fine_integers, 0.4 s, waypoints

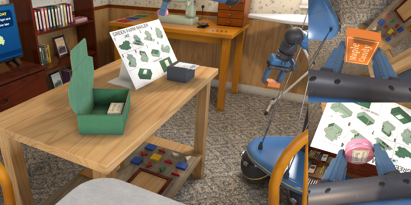R 691 -436 1102, 15 -33 -93, 55 81 -20, 55. L 412 71 846, 4 -32 -95, 90 -41 18, 54. Base. Camera 1449 1004 1343, -40 -81 -42, -90 44 -1
69138,-43588,110232,7924,27642,-4111,5477,41232,7088,84596,24055,15068,-1933,5404,0,0,0

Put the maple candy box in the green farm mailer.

69106,-43581,110279,7927,27639,-4110,5264,41212,7091,84633,24053,15065,-1934,5174,5428,2026,-180
